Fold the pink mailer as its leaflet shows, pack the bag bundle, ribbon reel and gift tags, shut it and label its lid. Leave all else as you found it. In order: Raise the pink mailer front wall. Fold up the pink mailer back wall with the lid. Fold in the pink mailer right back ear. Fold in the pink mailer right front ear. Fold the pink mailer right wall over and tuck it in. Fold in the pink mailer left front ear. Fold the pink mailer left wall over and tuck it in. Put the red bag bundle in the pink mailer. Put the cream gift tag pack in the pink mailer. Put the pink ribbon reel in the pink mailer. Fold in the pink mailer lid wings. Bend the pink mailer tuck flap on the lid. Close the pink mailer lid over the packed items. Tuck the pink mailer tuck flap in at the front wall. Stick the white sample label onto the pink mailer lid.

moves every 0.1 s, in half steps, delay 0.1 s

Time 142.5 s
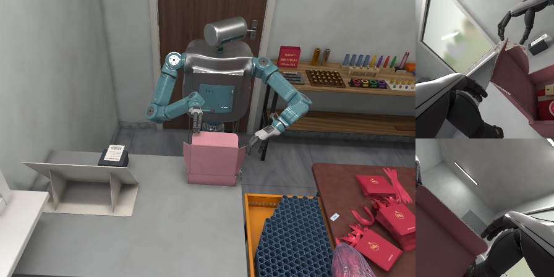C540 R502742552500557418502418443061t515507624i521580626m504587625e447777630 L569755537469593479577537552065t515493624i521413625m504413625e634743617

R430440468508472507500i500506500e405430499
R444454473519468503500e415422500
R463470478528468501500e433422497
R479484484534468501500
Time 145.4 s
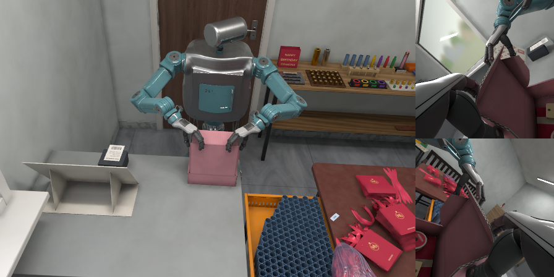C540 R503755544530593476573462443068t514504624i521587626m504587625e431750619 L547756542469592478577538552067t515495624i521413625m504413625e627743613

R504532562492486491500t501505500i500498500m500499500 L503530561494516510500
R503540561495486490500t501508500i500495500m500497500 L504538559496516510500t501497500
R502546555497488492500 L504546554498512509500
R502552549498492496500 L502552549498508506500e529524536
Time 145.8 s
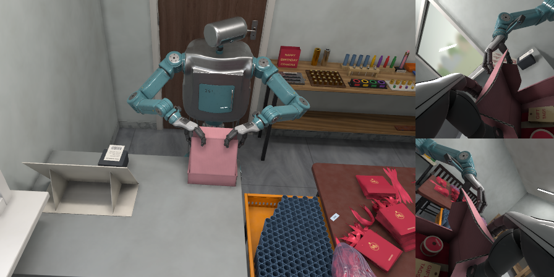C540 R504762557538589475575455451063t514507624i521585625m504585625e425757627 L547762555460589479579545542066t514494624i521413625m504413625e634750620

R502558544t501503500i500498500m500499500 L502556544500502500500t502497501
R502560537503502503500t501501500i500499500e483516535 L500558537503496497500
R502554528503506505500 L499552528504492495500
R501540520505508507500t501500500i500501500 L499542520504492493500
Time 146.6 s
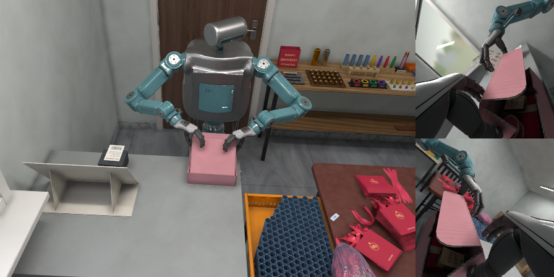C540 R503772567535591476575458449062t514507624i521585625m504584625e419762637 L547778566463591479579542545064t515492625i521412625m504413625e640756629

R515440519508522507500 Lt502500500
R545464534511536509500t500499500
R562480541511546509500
R565486541511548509500 Li500502500
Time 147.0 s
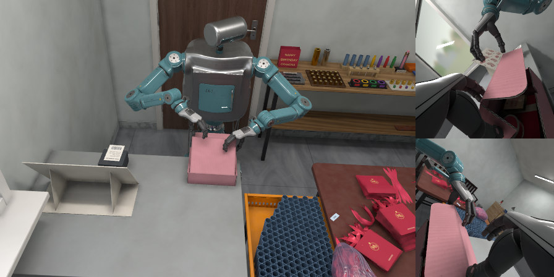C540 R508761572526593475566464434065t515507625i521586625m504587625e421758632 L547778566463591479579542545065t516493625i521413625m504413625e640756629

R568492538515546510500 Lt501500500
R572500531518540513500 L501500498
R572516512522526514500 L509492492
R569530494527512515500 L517486480
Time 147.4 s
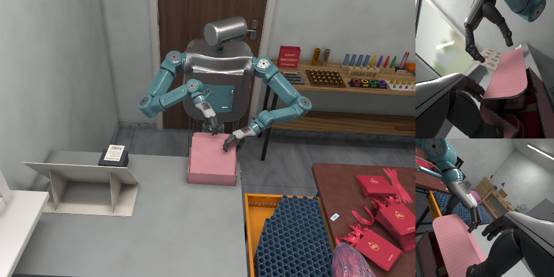C540 R522760580511597480545477414065t515507624i521586625m504587625e440757618 L547778565463591479579542545065t516493624i521413625m504413625e640756629

R566536486528502514500e579478468 L514490459499508492500t499500500
R561532485524500513500e559466472 L504500440497516482500i500501501
R546524487515500508500e538466480 L488510426493524475500
R531514492506500502500e520478489 L476522418492528469500i500499500
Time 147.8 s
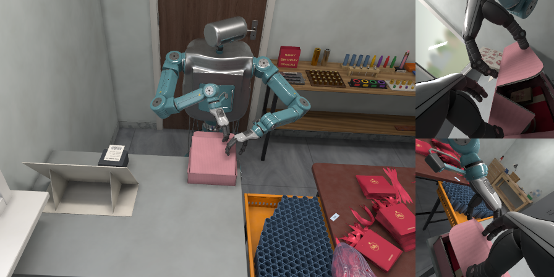C540 R535767578500600498543498410065t515507624i521587625m504587625e458752610 L549777556470593480585536538065t515493624i521414626m504413625e636753624

R517508499503498500500 L472526417492530467500
R504504501i501500500 L472528417492530467500
L475526425492526469500
L480524435493522475500
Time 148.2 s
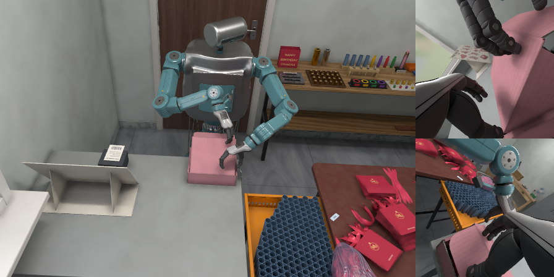C540 R538768577500600500544500410065t515507624i521587625m504587625e461749609 L544783538487597481597516516065t515493624i521413625m504413625e616748609

L478530446493520478500
L473548464496514483500
L469560484496506489500
L475556502497502495500
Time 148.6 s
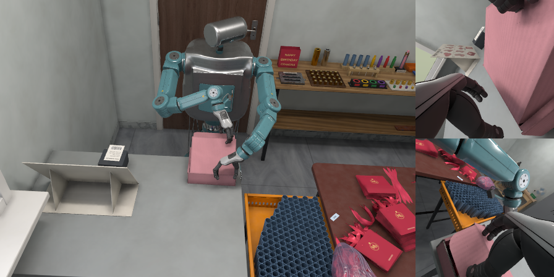C540 R538768577500600500544500410065t515507624i521587625m504587625e461749609 L539791529498598479600503502065t515493624i521413625m504413625e592741602

L482544511
Ri500499500 L490526515
L495514514
hold
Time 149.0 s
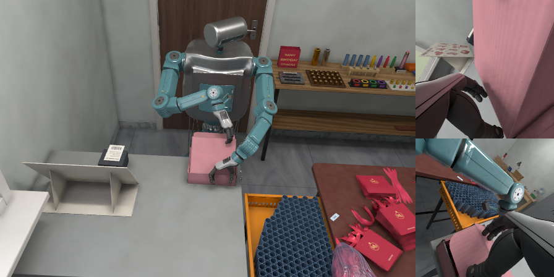C540 R538768577500600500544500410065t515507624i521587625m504587625e461749609 L535798531499597477600501502065t515493624i521413625m504413625e588745603

Ri500499500
hold
hold
R498504499491500495500
R497510497481500491500
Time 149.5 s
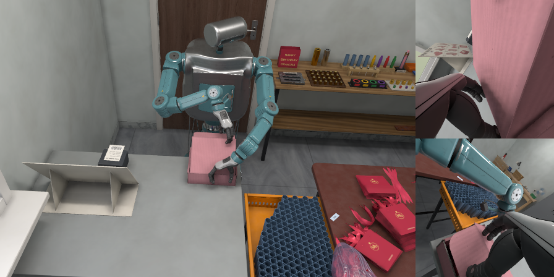C540 R538768577500600500544500410065t515507624i521587625m504587625e461749609 L535799532499597477600501502065t515493624i521413625m504413625e590746604

R496518499474500488500
R496524499468500485500
R495530496466500484500 L502500501
R495534490471500485500
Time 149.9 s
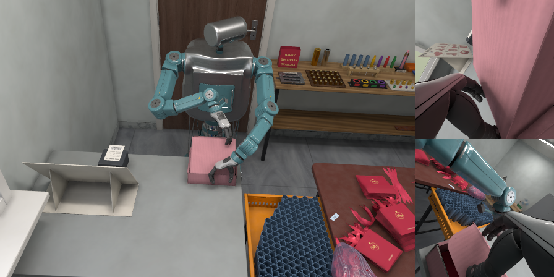C540 R538772576510597479543477413065t515506624i521586625m504587625e455755612 L535799532499597477600501502065t515493624i521413625m504413625e590746604

R496534480479500490500
R497532473488500495500t501502500
R498532477494500498500
R498534485494500498500t500503501e491512511
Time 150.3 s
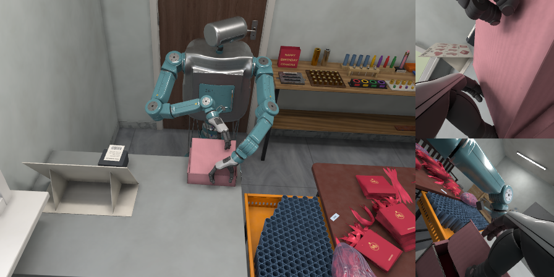C540 R537778572516593467541463416067t516504624i521586625m504587625e449762617 L536799532499597477600501502065t515493624i521413625m504413625e590747604

R498536499491500495500t499504501
R498534511490500496500t499505501
R496526526497500500500t498506500
R492518533507500504500t498505500
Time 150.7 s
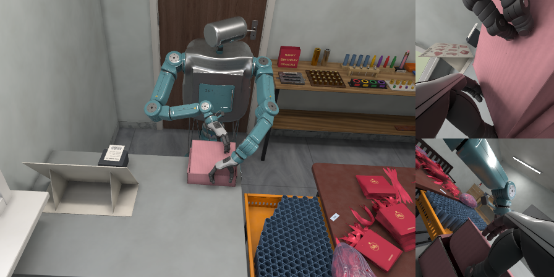C540 R537785573518591462540458418067t516505625i521587625m504587625e447766620 L536799532499597478600501502065t515493624i521413625m504413625e590747604

R484522537510500504500i500498500
R477532533507500504500
R479538521509500505500t500499500i500496501m500498500
R485538505510500506500t500498500
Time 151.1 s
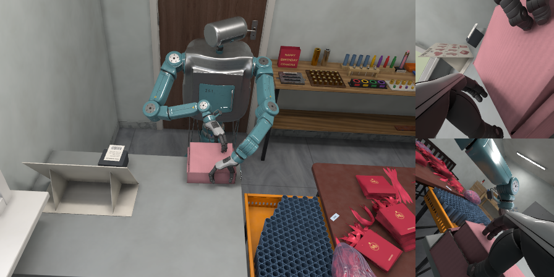C540 R534790580516593467541463416064t515509625i521589625m504589625e444769623 L536799532499597478600501502065t515493624i521413625m504413625e590747604

R491534498512500505500i500497500m500497500e494498500
R494528498510500504500e497496497
R494526498
Rm500496501
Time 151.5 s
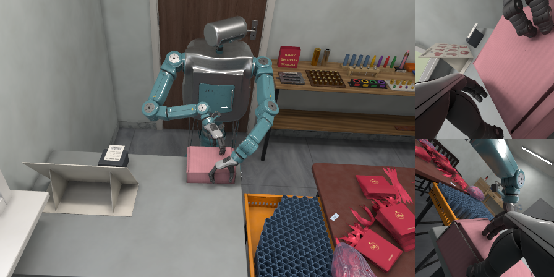C540 R532793580515595471542468415066t514508625i522588625m504589624e443769624 L536799532499597477600501502065t515493624i521413625m504413625e590747604

Ri499497500 L500502497
Rm500495501
R494518500t501501500i499495500 L498498496t500498500i500503500m500503500
R493508508t501507500i500491500m500491501 L502486489t500492500i500508500m500508500
R488494516t500510500i500487500m499488501 L509470484t500488500i500512500m500512500
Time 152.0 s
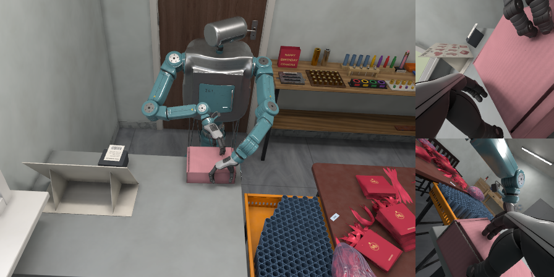C540 R532794580515595471542467415065t515508625i521587625m505589624e443769624 L536799532499597477600501502064t515493624i521414625m504414625e590747604

R475466526t500510500m499488500 L522444490t500489500i500512500m500512500
R455442530506500500500t500510500i500488500m500488500 L533426499500498500500t500490500i500507500m500510500
R429444518505498486500t500508500i500495500m500489500 L536422513503488503500t500497500i500505500m500505500e572476499
R404466501507498474500t500503500i500495500m500495500 L529434528509476502500t500497500i500503500m500503500
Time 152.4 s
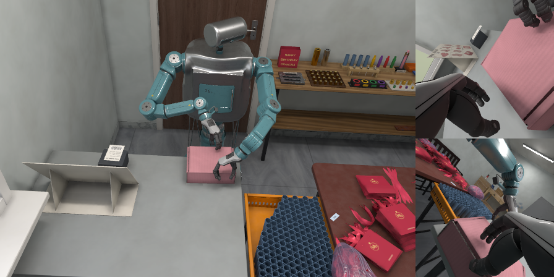C540 R528789584514595473542470414045t515517625i521576625m504579625e438766624 L539790530499597477600501502041t515482625i521426625m504426625e593742602

R389486490507496464500t500503500m500495500e362456597 L510460538511466502500t500499500m500501500
R386496485507494461500t500504499i500497500m500499500e370442612 L493486542514458505500t500494499i500504499m500502500
R384502487506496463500t500502500i500499500m500498500e394434615 L483500541516454506500t500499500i500501500m499500500
R386502488502496464500e418428606 L481504540516454506500t500499500m500499500
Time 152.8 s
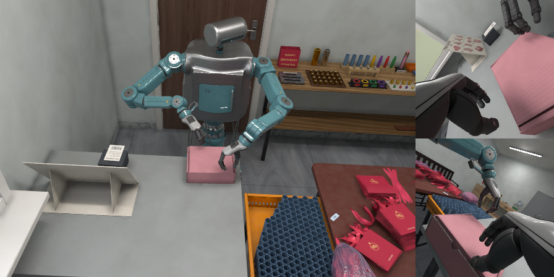C540 R506783584536591479537465414031t515524625i521569625m504570626e412757643 L543779537502599484597502526032t515477624i521430625m504430625e608740604

R386500494497496470500t500499500 L481506540513454506500m500499500
R392500496493498475500 L483508538513454506500
R418498500492500482500 L488504526512466505500
R443498501494500489500 L491502516509480502500
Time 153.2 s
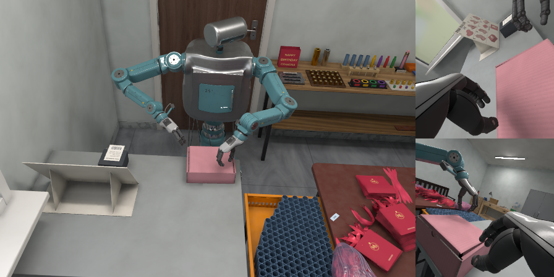C540 R483783582556580480530457415030t515524625i521569625m504570625e397742662 L539780546501600494583502556031t515476624i521431625m504430625e613742606

R457498500494500495500 L495502509504488501500
R460498500494502495500 L495502509504490501500
R460500503494502495500 L496502510504490501500
R444500504491500492500 L496502507502492501500
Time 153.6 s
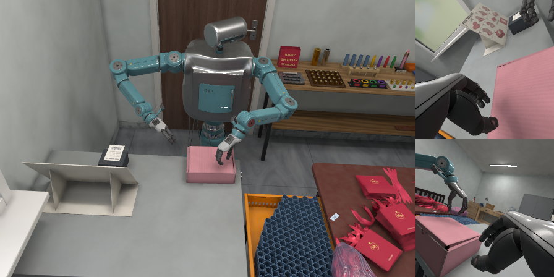C540 R472782582560576475526451417030t515524624i521569625m504570625e395733667 L537780549500600499575501566031t515476624i521431625m504430625e614742607

R418502508485502492500
R399504515480504493500
R391506519474506493500
R391508519471508496500
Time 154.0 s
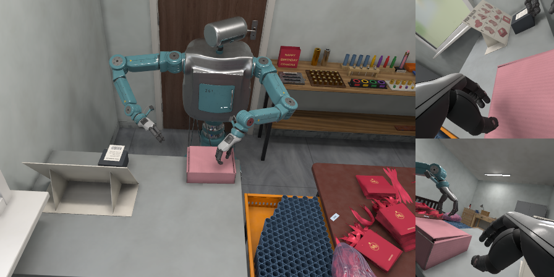C540 R456782583564569466522441422030t515524624i521569625m504570625e394730674 L537780550500600500573501569031t515476624i521431625m504430625e614742607

R394510521469510499500 L500500500
R394514524465510501500
R395520525462512504500
R400524527459516507500
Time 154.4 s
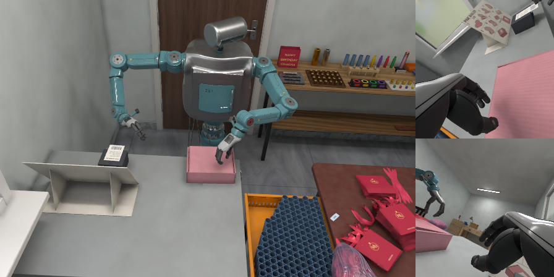C540 R432783587562558447516424437030t515524624i521569625m504570625e394729679 L537780550500600500573501569031t515476624i521431625m504430625e614742607

R400526529458518509500
R403528526459516507500
R406532519459516507500e514552438
R431532503469512505500
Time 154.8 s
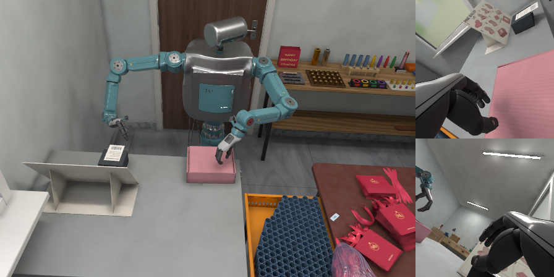C540 R410788592552542425515410460030t515524624i521569625m504570625e394735674 L537780550500600500573501569031t515476624i521431625m504430625e614742607

R465524480483506504500
R491520476494502500500
R500510484
hold
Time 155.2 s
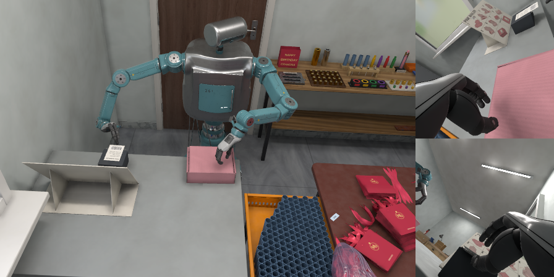C540 R400793590547531417515405473030t515524624i521569625m504570625e398745663 L537780550500600500573501569031t515476624i521431625m504430625e614742607

hold
hold
L493504518500504500500
L485506535501508498500
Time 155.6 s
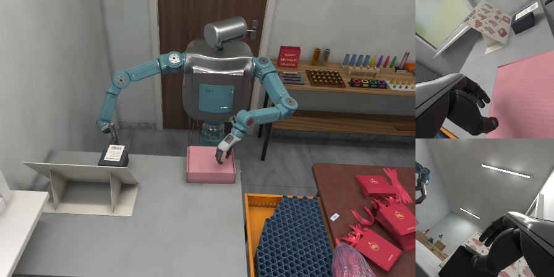C540 R400793590547531417515405473030t515524624i521569625m504570625e398745663 L537780550500600500573501568031t515476624i521431625m504430625e614742607

L478510553501512498500
L473512561500514500500
L472512566500516500500
L472512569502516501500
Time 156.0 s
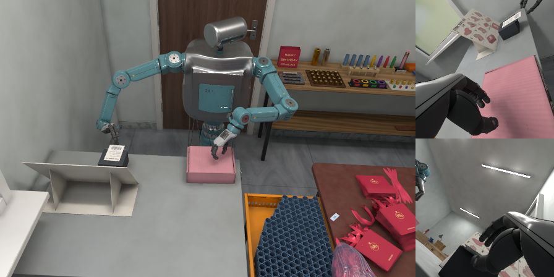C540 R400793590547531417515405473030t515524624i521569625m504570625e398745663 L532782562500600500579500561031t515476624i521431625m504430625e615745608

L472514566500516500500
L476516558501514498500
L483520538503510500500
L493526518
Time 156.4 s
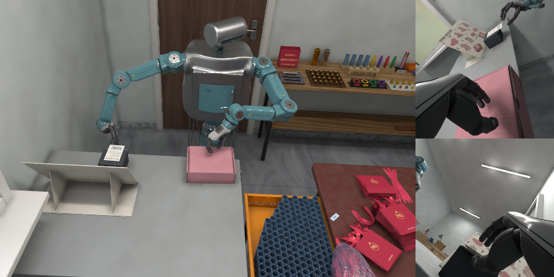C540 R400793590547531417515405473030t515524624i521569625m504570625e398745663 L526786575500600500585500553031t515476624i521431625m504430625e615748609

L502526504
L507520501500500500500
L508518499e507502504
L506524500e507504504
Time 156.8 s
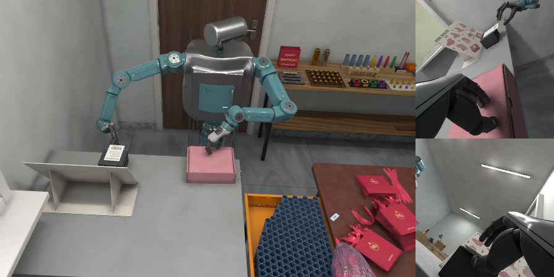C540 R400793590547531417515405473030t515524624i521569625m504570625e398745663 L526789576500600500586500552030t516475624i521431625m504430625e615750610

L507528498
L507528498t498502501
L506528500t498503501
hold
Lt497504501
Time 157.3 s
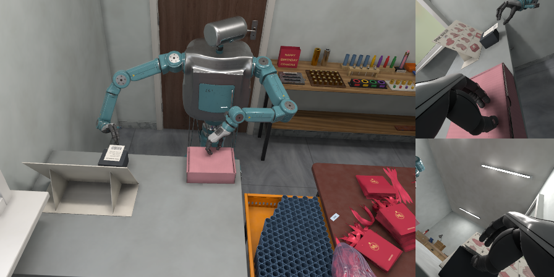C540 R401793590547531417515405473030t515524624i521569625m504570625e398745663 L526790576500600500586500552029t516474624i521430625m504430625e616750610

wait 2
R511486515502496504500t500495500i500506500m500505500 L506508500t497511501i500493500m500494500
R525474530505490507500t500489500i500511500m500511500 L507490495t497519500i500486499m500489500
R552468519510480516500t500484500i500516500m500516500 L510468485497504500500t497528499i500478499m500484500
R579472500514468523500t500487500i500512500 L511452470493510499500i500486500
